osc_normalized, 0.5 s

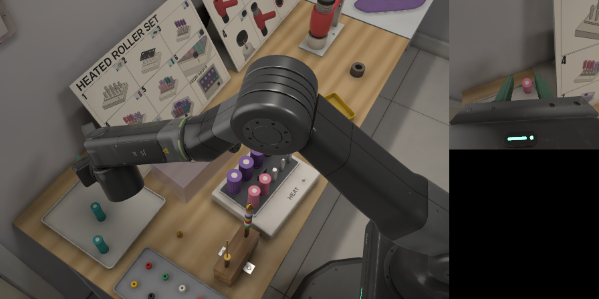R 833 -74 127, 68 -46 -57, -56 -83 0, 41. Base. Camera 382 358 943, 15 -53 -83, -96 -27 0

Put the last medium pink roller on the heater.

[0.084, -0.082, -0.323, 0.000, 0.000, 0.000, 0.25, 0.000, 0.000, 0.000]
